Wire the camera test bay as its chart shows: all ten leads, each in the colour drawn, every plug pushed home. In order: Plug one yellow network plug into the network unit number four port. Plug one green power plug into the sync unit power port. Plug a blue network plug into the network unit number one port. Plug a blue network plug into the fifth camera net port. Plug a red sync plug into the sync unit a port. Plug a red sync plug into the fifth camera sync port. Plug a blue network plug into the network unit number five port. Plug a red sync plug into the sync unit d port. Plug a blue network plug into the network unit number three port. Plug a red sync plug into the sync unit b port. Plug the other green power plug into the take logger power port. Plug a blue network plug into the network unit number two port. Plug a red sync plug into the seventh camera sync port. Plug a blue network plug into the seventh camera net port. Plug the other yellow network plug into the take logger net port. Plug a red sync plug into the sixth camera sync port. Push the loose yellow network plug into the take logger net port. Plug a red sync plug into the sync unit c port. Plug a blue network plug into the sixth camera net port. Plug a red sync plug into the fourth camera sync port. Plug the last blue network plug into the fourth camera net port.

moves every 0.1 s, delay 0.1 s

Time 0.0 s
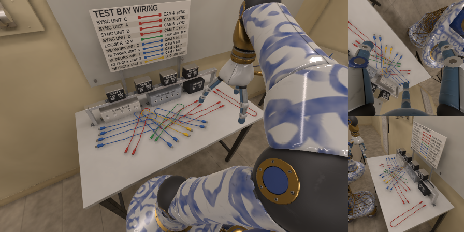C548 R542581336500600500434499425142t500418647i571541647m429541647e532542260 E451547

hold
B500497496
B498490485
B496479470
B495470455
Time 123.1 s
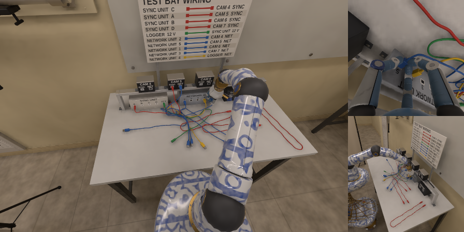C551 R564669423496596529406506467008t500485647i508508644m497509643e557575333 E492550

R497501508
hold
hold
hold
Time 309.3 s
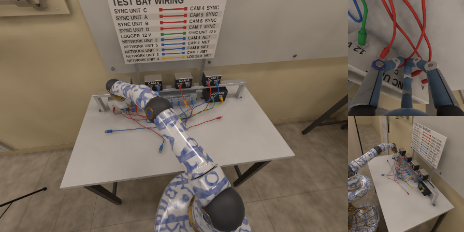C551 R426669405497595530404506471005t500487646i506507644m496507645e485594331 E492550

R499500508
R500500508
R500499508
hold
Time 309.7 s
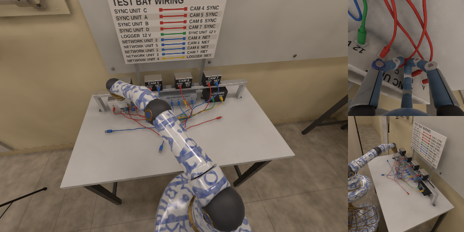C551 R426669407497595530404506471005t500487646i507507644m496508645e484597332 E492550

hold
hold
R501500501
R501500498
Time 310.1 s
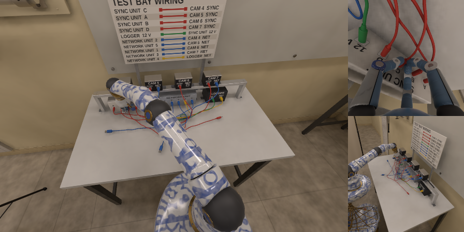C551 R426669407497595530404506471005t500487646i507507644m496508645e484597331 E492550

hold
R501500499t500521488i481486485m519484483
Rt500517491i486489490m515487488
Rt500518490i485488488m516486486
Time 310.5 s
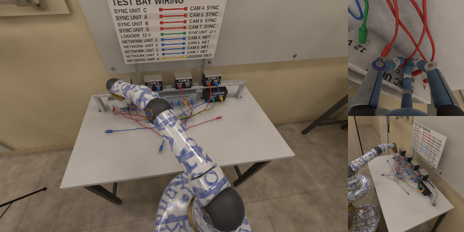C551 R426669406497595531404506471005t500487646i506507644m495508645e485595331 E492550

Rt500519490i484487488m517486486
Rt500513493i490491492m511490491
Rt500501498i502498499m498498498
Rt500493500i511503502m488503501
Rt500492500i513504503m487504502
Rt500492501i514504504m488503503
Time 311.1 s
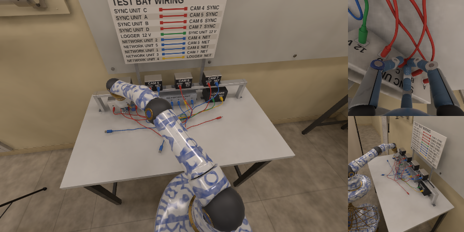C551 R426669406497595531404506471013t500483646i511509644m491508644e485595331 E492550

Rt500497500m489502502
Ri502501500m489502502
Rt500501500i499500500m489502502
R500499501i498499499m488502502
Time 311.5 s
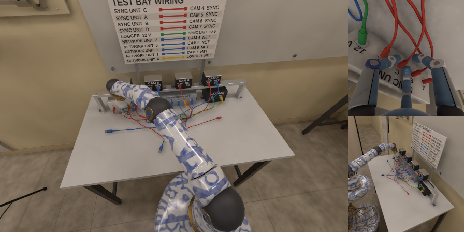C551 R426669406497595531405507471026t500478646i520511647m486510645e485594331 E492550

R501498498m488501502
R502492490m488501502
R503485481t500498500i502501500m488502501
R504483470m495501500
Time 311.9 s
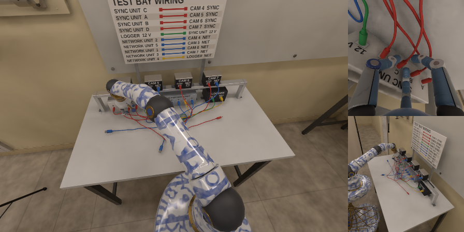C551 R427668404497595531405507471030t500478647i519511646m478511647e487591330 E492550

R505486463t500498500m503500499
R507489457m506500499
R507490453m506500500e513463482
R507491450
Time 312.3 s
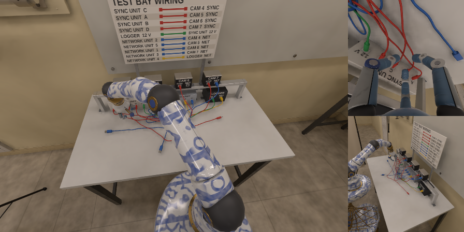C551 R428663389497595532404507471034t500476647i521512647m476512647e491574324 E492550

R507492450
R507492454
R506493461
R504495472
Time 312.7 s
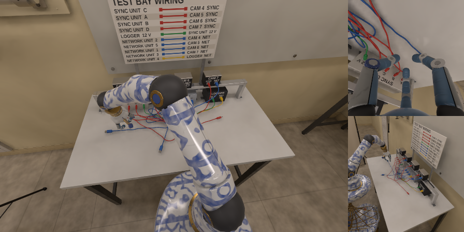C551 R432659368497595532404506471032t500476647i521512647m479512647e496558313 E492550

R502497482
R501499491
hold
hold
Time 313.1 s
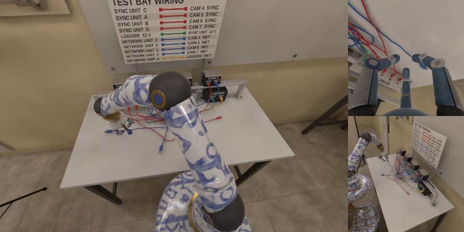C551 R432658361497595531404507471032t500476647i521512647m479512647e496556311 E492550

hold
B500503500
B500511500
B500522500
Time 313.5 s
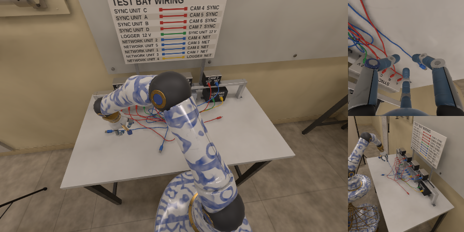C551 R432658361497595531404507471032t500476647i521512647m479512647e496556311 E492550

B500532500
B500538500
B500541500
B500540500
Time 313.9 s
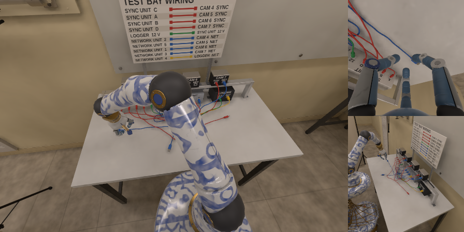C551 R432658361497595531404507471032t500476647i521512647m479512647e496556311 E492550

B500535500
B500527500
B500516500
hold
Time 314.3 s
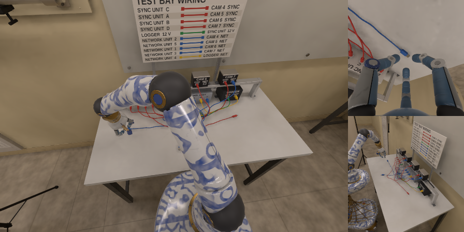C551 R433658361498595531404507471032t500476647i521512647m479512647e497556311 E492550

hold
R501499500
hold
hold
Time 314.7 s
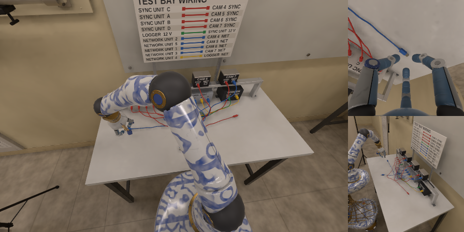C551 R432658361497595531404507471032t500476647i521512647m479512647e496556311 E492550

hold
R501499500497490497500
R502499499494479494500
R503499501493474493500
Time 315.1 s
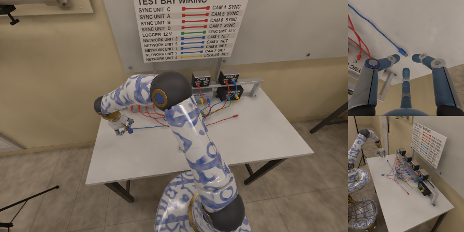C551 R433658360497596527410509458032t500476647i521512647m479512647e498557313 E492550

R502499502493474493500
R502500503493474494500
R503499504494473496500
R503499505494472498500
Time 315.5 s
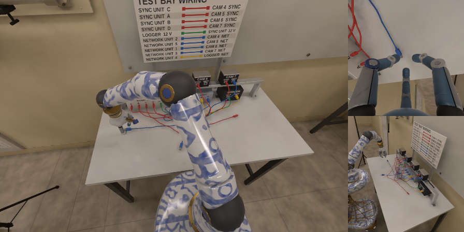C551 R433658361498598517429511430032t500476647i521512647m479512647e500560318 E492550

R503499505495472499500
R503501507495472500500
R503500508496472502500
R503500509497471503500
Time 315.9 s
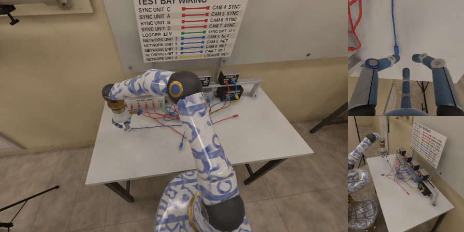C551 R435657364493600507468504405032t500476647i521512647m479512647e507565326 E492550

R502500509498471504500
R502501510499471505500
R502502511500472506500
R502506511501474506500
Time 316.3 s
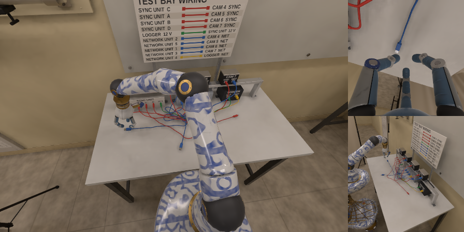C551 R435658367486599501504502400032t500476647i521512647m479512647e511569331 E492550

R500510510501479506500
R498514507501485505500
R497516505501490503500
R497514502
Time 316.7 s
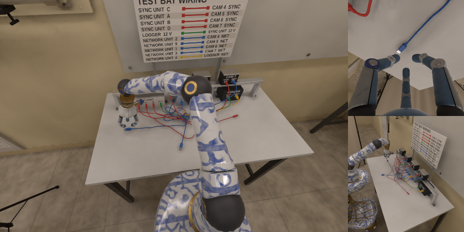C551 R435663371479598497533504406032t500476647i521512647m479512647e516577337 E492550

R498511500
R499506499500500500500
R500502500
hold
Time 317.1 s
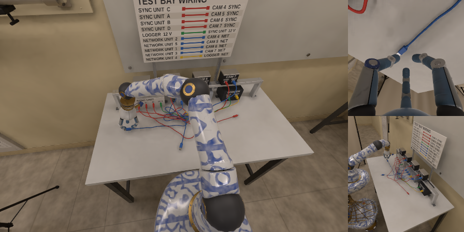C551 R434666371479598497534504406032t500476647i521512647m479512647e515579337 E492550

hold
R499510502
R499519503500501500500
R498522503
R498518502
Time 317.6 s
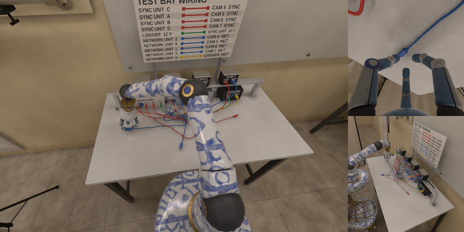C551 R434670371479598497533504406032t500476647i521512647m479512647e514581338 E492550

R498515501
R499511501
R499507500
R499504500t500503500i498499500m503498500
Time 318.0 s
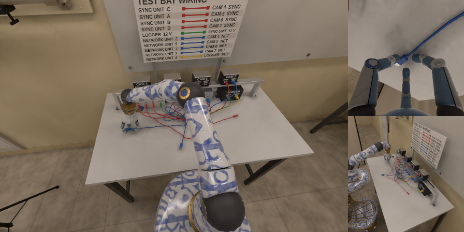C551 R433677372479598497533504406032t500476647i521512647m479512647e512585340 E492550

R499503500500500499500t500505500i496498500m505497500
R500503500t500505500m505497500
R500504499t500505500i497498501m505497500
R500504499t500505500i497498501m505497500
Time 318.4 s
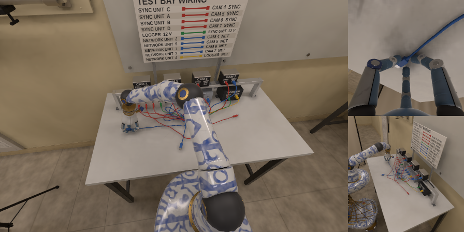C551 R433678372480598497533504406022t500481647i516510646m484510647e511586340 E492550

R499505500t500503500m505497500
R499506500t500504499i499499500m504497498
Rt500510495i492495496m512492493
Rt500516492i486491492m518489488
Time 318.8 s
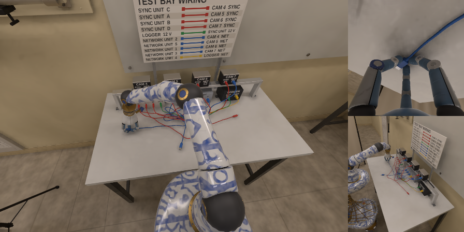C551 R433679372480598497533504406016t500483647i512508645m487509647e511586340 E492550

Rt500517491i484490491m519487487
Rt500516492
Ri488490492m513487491
hold
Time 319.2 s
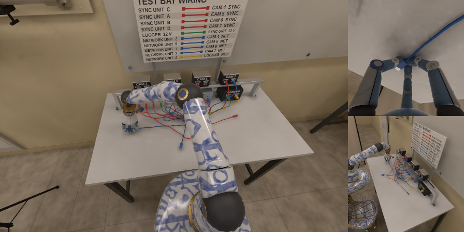C551 R433679373479598498533505406009t500484646i509508644m495509644e511586340 E492550

hold
R500503499t500520489i483487487m517484486
R500501499t500522488i481487486m518483484
hold
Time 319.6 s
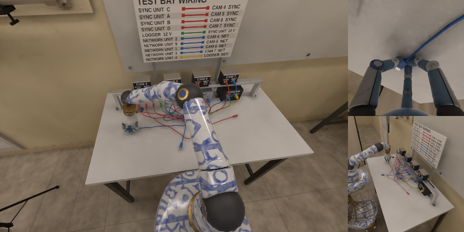C551 R433679373479598498533505406009t500485646i509507644m495509644e511586340 E492550

R500498499i481487486
R500488499500500500500e504497500
R502476498500501500500t500519490i484488489m515485487e507489497
R507471495500504499500t500516492i488491492m511487491
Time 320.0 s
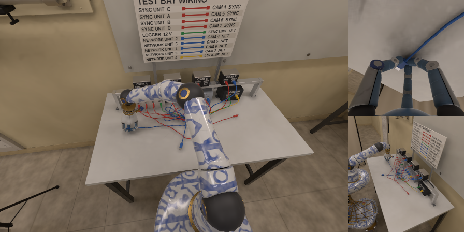C551 R433676372480598497533504406009t500485646i508507644m495509644e512585340 E492550

R513473492500507498500
R521476486500511497500t500518491i486489490m514486489
R529478482499515496500t500520489i483488487m516485486
R535480479499519495500t500522488i481487486m518483484
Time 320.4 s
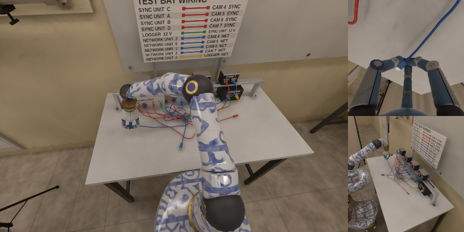C551 R441664367483599501518504402009t500484646i509507644m495509644e519571333 E492550

R538482480498521494500
R541482482498522493500
R542482485497523493500
R543482488497525494500
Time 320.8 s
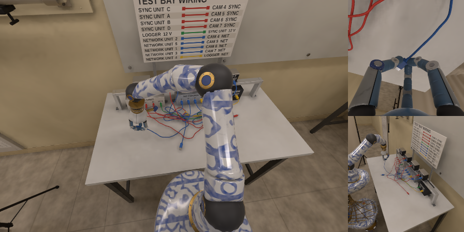C551 R458656359492600503486502401009t500484646i508507644m495509644e526556322 E492550

R544482492497526495500
R545483495497526495500
R545483497496526496500
R546483500496526497500
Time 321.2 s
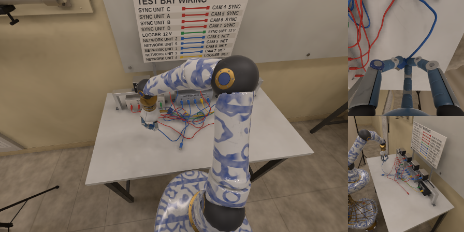C551 R474650356498600502455501411009t500484646i508507644m495509644e531549313 E492550

R546483503497527497500
R546485506498527498500
R546485509498527499500
R547485511499527499500
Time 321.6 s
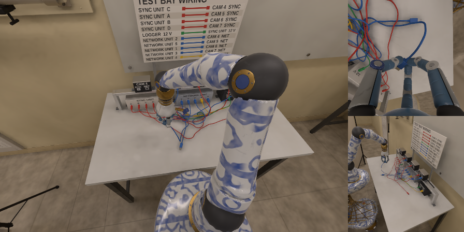C551 R493644357500600499425500434009t500484646i508507644m495509644e536542303 E492550

R547486513500527500500t500520489i484488488m516485486
R546486515501527500500t500522488i481487486m518484484
R545487518502527500500
R544488520503526499500t500520489i483488488m516485487
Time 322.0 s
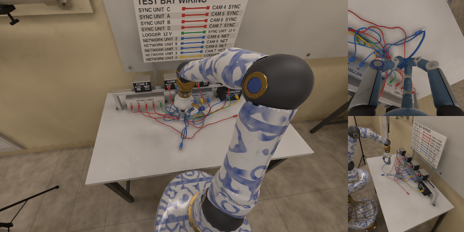C551 R512638363499600500405499468009t500484646i508507644m495509644e540539296 E492550

R543489522504526499500t500522488i481487486m518483485
R542489524505526499500
R541490526506525498500t500520489i484489488m515485487
R540491528506525497500t500521488i482488487m517484485
